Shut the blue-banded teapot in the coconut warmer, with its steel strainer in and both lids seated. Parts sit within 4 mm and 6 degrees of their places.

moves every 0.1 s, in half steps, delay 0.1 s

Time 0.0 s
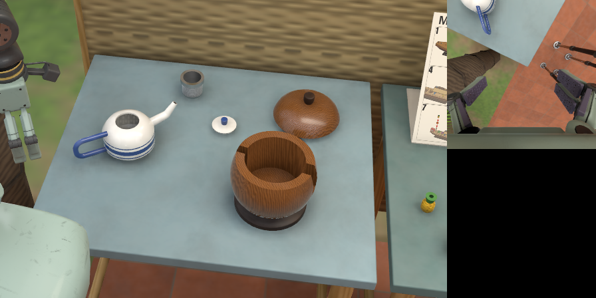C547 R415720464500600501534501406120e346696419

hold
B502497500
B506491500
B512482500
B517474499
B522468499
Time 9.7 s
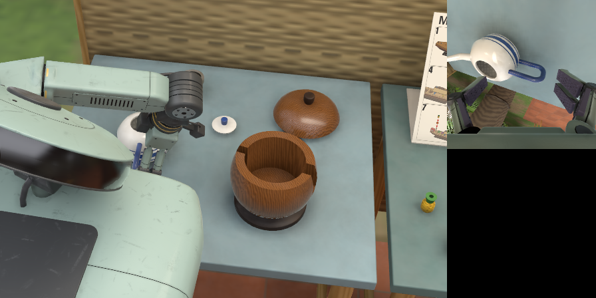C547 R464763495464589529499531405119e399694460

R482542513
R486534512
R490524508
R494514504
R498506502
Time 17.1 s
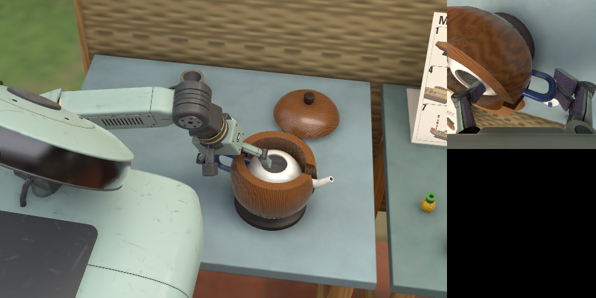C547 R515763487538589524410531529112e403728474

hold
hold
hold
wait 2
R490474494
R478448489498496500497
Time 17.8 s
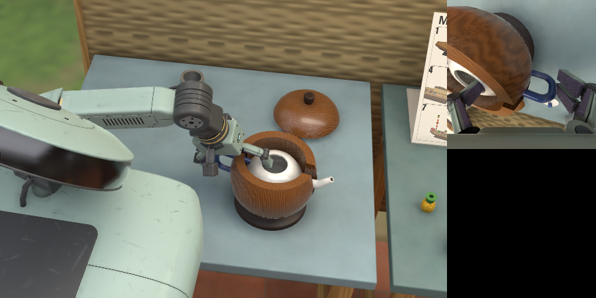C547 R515763487538589524410531529120e403727473

R466434499496482502500
R463438517492464504492
R469458539488444506500
R476480557484430508486
R480492565482424505500
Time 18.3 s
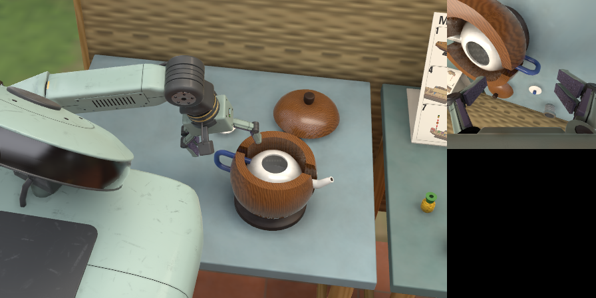C547 R507749492528592528405530497116e403713471

R482494568482424501489e534464511
R480498565482424499500e530476511
R480502565482424497496e530480511
R482504564484426496500e526486511
R482504566486422494495
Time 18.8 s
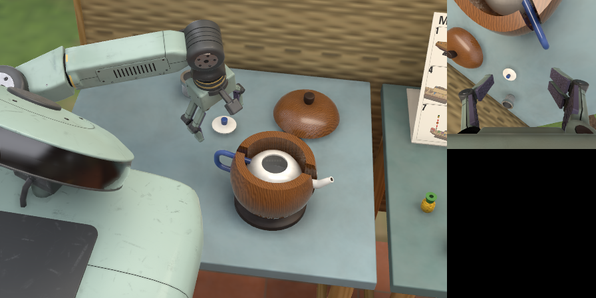C547 R502748510508597523432522430099e411707474

R482508566488424490500
R480510565488426488496
R482512566488426486500
R484514566492426484497
R482516568494424484500
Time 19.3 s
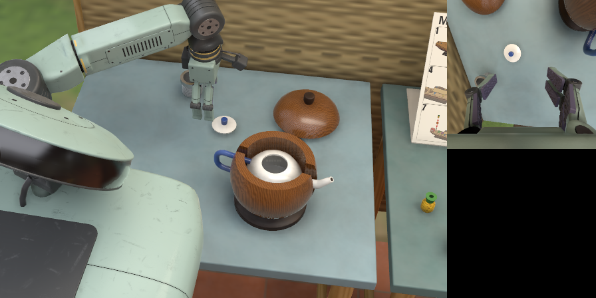C547 R497751527506599514497514401091e415707477

R482516566497426482497
R482516568501426482500
R482516570503424482497
R482516570505424482500
R484516568509426482497
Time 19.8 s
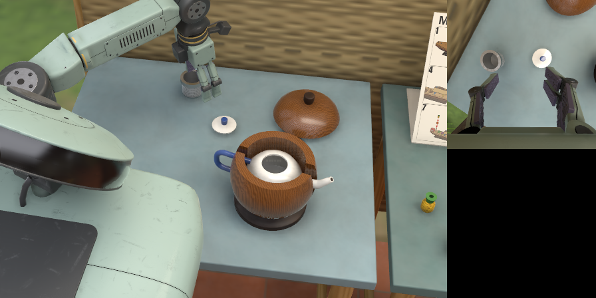C547 R492755546511598518564507423084e417710478

R482516568511426482500
R482514564512432484500
R486512552510448490500
R493506534508466494500
R495502518506480496500
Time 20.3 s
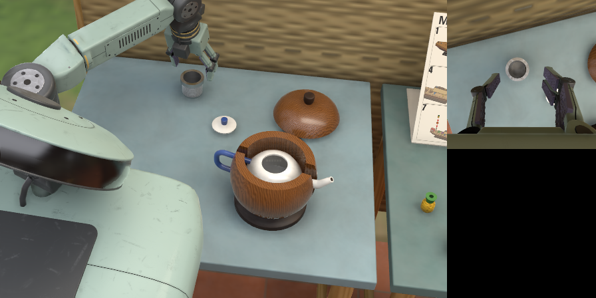C547 R488759561509595530595501469081e418711479

R498502510504488498500
hold
R500500502
hold
hold
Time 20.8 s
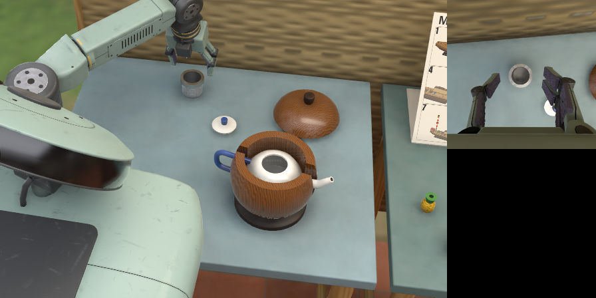C547 R487759564507594534598500479081e419711480

hold
R500518500
R498536500
R496542500
R498534500
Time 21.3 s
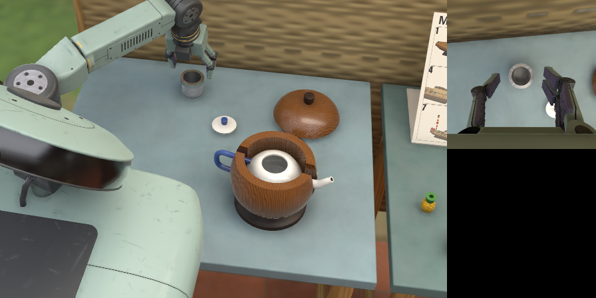C547 R487764564507594534598500479081e418714480

R500524500
R500514500
hold
R500502500
hold
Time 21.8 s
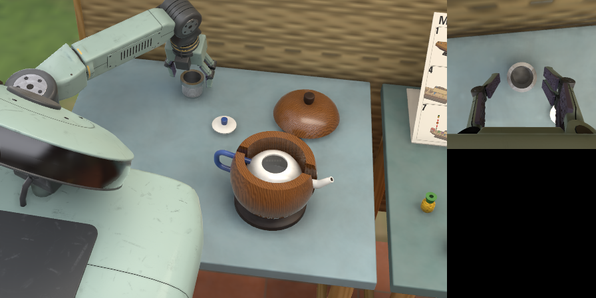C547 R487769564507594534598500479081e417715480

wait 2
R500502500500498500495
R500502500500498500470
R500502498500500500500
hold
R500500500
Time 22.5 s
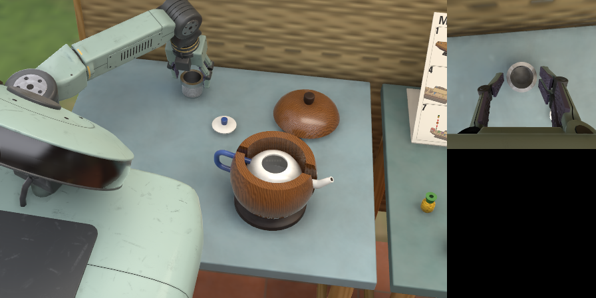C547 R487769563507594534598500480059e417716480

hold
hold
R500496500
R500478500
R504456494500502500500
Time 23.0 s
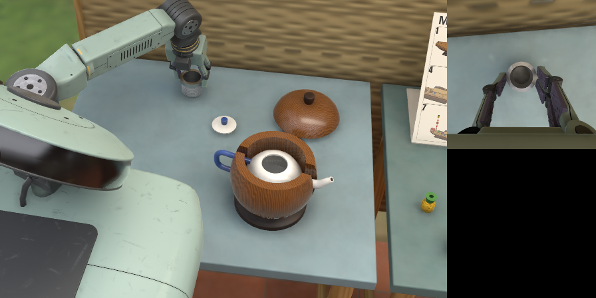C547 R487768564507594534598500480056e418715480

R517442468500506500500e494478492
R530438441500510500500
R540440423500514500500
R544442417500516500500
R547444413498518500500
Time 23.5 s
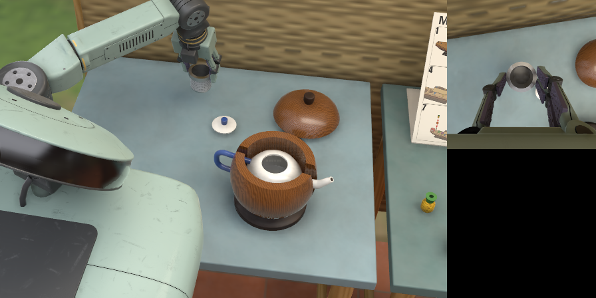C547 R495752548511593534595500470056e415707476

R547444411498518502500
R547446413498518500500
R549446411498518500500e504476492
R549446411498516500500e512496504
R549450411498516500500e518500509
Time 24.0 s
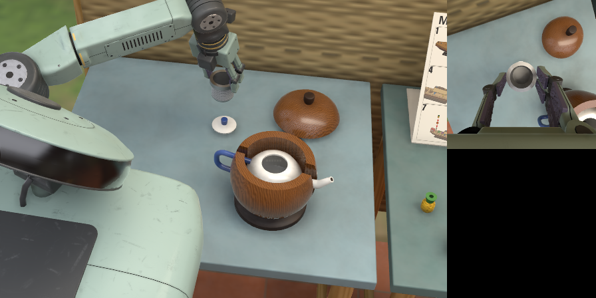C547 R507737525516594532589500455056e415700474

R551456409498518500500e520488505
R551462405500520500500e522478501
R553474401500520500500
R553486403498518500500e534500515
R553496403498518500500e541518525
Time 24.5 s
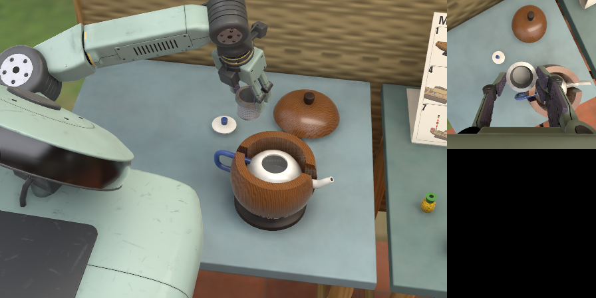C547 R521728499521594529581500441056e422697476

R549506409498518500500e541514521
R542508419498516500500
R536508435498514500500
R523514459
R511520480500504500500
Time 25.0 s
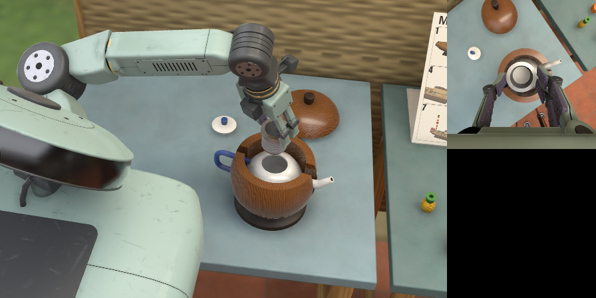C547 R531730480524594525572500431056e431698479

R502514496
R500508500
hold
hold
hold
R498510500
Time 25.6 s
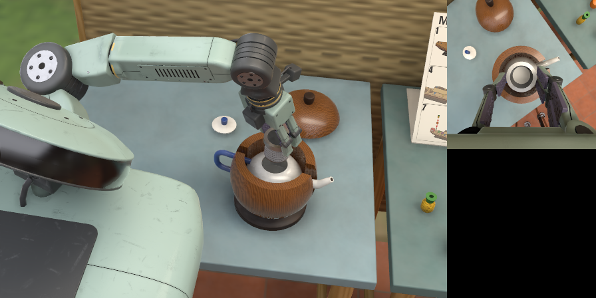C547 R532732479524594525572500430056e431698479

R496522500
R498528500
R500532500
R500532500
R500532500
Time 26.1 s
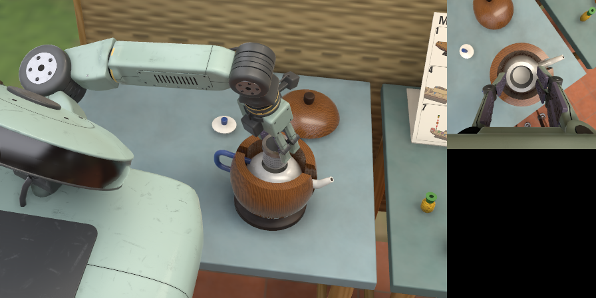C547 R531739479524594525572500430056e429701480

R500532498
R500532500
R500530500
R500526500
R500516500
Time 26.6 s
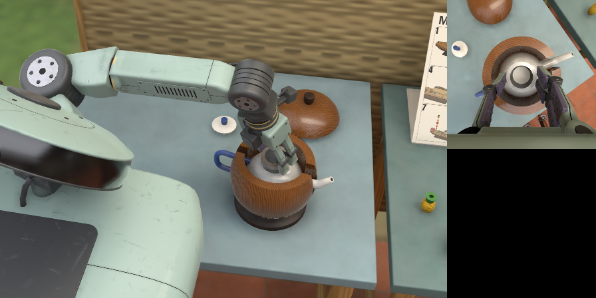C547 R531747479524594525572500430056e429704481

R500510500
hold
hold
hold
R500500500500500500510
R500500500500500500512
